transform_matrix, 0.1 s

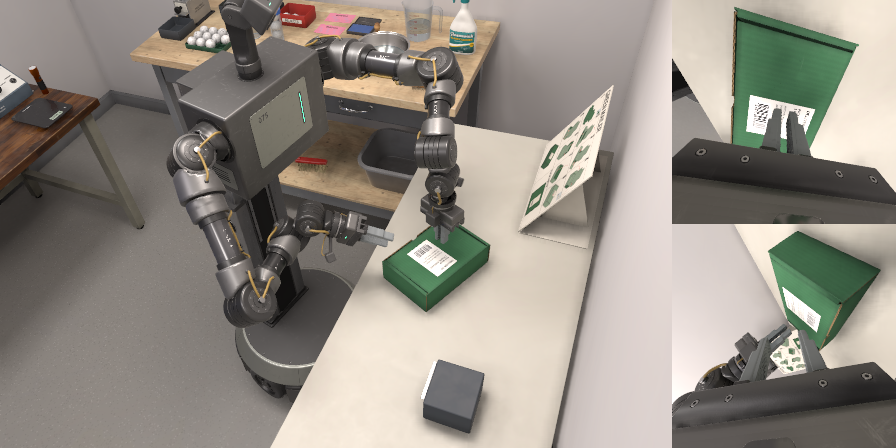R 474 -36 162, 78 49 -39, -50 10 -86, 39. L 575 76 128, 2 -1 -100, 98 -21 2, 9. Base. Camera 1085 -848 1292, -48 50 -72, 79 61 -11
right matrix: 0.381 -0.495 0.781 0.474 -0.866 0.104 0.489 -0.036 -0.324 -0.862 -0.389 0.162; gripper: 0.039
left matrix: 0.213 0.977 0.018 0.575 0.977 -0.213 -0.005 0.076 -0.001 0.019 -1.000 0.128; gripper: 0.009
base: 0.000 0.000 0.000

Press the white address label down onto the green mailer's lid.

right matrix: 0.381 -0.496 0.780 0.476 -0.866 0.105 0.489 -0.047 -0.325 -0.862 -0.389 0.175; gripper: 0.070
left matrix: 0.213 0.977 0.019 0.568 0.977 -0.213 -0.008 0.044 -0.004 0.021 -1.000 0.106; gripper: 0.010
